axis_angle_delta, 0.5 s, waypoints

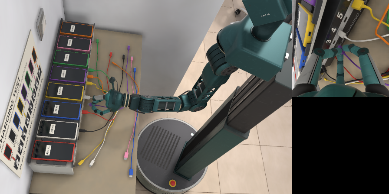R 487 229 67, 74 24 -63, -59 -22 -78, 6, tips 0 -4 146, 14 8 152, -13 8 152. Base. Camera 205 733 1228, 7 -49 -87, -89 -41 17

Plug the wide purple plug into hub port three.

position: 0.4 0.2 0.0; rotation: 0.62 0.72 0.32 0.2; gripper: 0.0; thumb: 0.0 0.1 0.0; index: -1.6 -1.0 -0.9; middle: 1.6 -1.0 -1.1
base: 0.0 0.0 0.0
